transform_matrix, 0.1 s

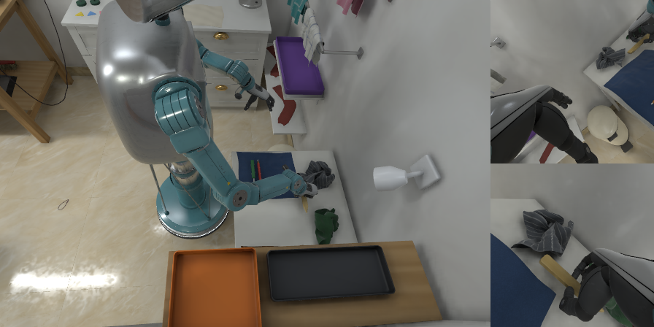R 502 -307 31, 0 0 -100, 98 -20 0, 9, tips 17 30 106, 18 63 108, 7 45 64. L 384 101 193, 0 0 -100, -98 18 0, 96, tips 15 12 123, 21 -106 124, 4 -106 125. Base. Camera 58 -667 1079, 19 48 -86, 97 -24 8
right matrix: 0.196 0.981 -0.002 0.502 0.981 -0.196 0.003 -0.307 0.002 -0.003 -1.000 0.031; gripper: 0.009; thumb: 0.017 0.030 0.106; index: 0.018 0.063 0.108; middle: 0.007 0.045 0.064
left matrix: -0.178 -0.984 0.002 0.384 -0.984 0.178 -0.003 0.101 0.003 -0.003 -1.000 0.193; gripper: 0.096; thumb: 0.015 0.012 0.123; index: 0.021 -0.106 0.124; middle: 0.004 -0.106 0.125
base: 0.000 0.000 0.000

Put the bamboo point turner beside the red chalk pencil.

right matrix: 0.189 0.982 -0.004 0.492 0.982 -0.189 0.004 -0.290 0.003 -0.005 -1.000 0.042; gripper: 0.005; thumb: 0.017 0.032 0.105; index: 0.019 0.060 0.106
left matrix: -0.178 -0.984 0.002 0.384 -0.984 0.178 -0.003 0.102 0.003 -0.003 -1.000 0.193
